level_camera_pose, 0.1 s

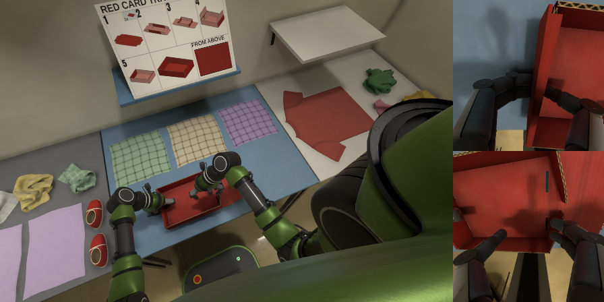R -80 851 294, -7 100 -3, 93 8 36, 70, tips 0 -44 144, 12 43 145, -12 43 145. L -277 929 249, 4 100 2, 93 -4 37, 4, tips 0 20 128, 12 -1 129, -12 -1 129. Base. Camera 939, 0 86 50, 100 0 0
R480713323493600497593508536070t500500500i500500500m500500500 L431732312504600502593496537004t500500500i500500500m500500500 B500500500

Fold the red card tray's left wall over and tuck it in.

R489711330482598493591519536070 L431732312504600502593495537001t500486493i500511493m500512492
